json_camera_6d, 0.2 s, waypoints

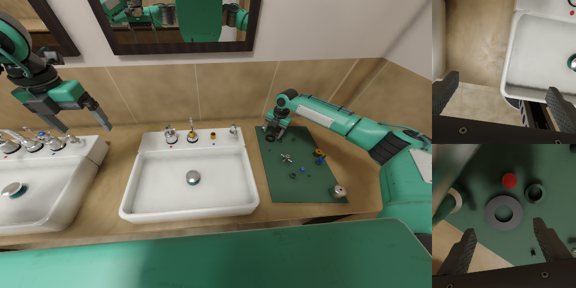R 306 -62 782, 1 64 77, 76 50 -42, 72. L -361 -46 397, -1 64 77, 100 -6 5, 110. Base. Camera 628, 0 -63 -77
{"right": {"position": [0.306, -0.062, 0.782], "rotation": [0.650, -0.589, 0.481, 0.760, 0.499, -0.416], "gripper": 0.072}, "left": {"position": [-0.361, -0.046, 0.397], "rotation": [-0.076, -0.769, 0.635, 0.997, -0.055, 0.052], "gripper": 0.110}, "base": [0.000, 0.000, 0.000]}

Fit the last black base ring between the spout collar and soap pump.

{"right": {"position": [0.306, -0.059, 0.786], "rotation": [0.650, -0.590, 0.480, 0.760, 0.499, -0.416], "gripper": 0.072}, "left": {"position": [-0.361, -0.046, 0.396], "rotation": [-0.076, -0.769, 0.634, 0.997, -0.055, 0.053], "gripper": 0.110}, "base": [0.000, 0.000, 0.000]}
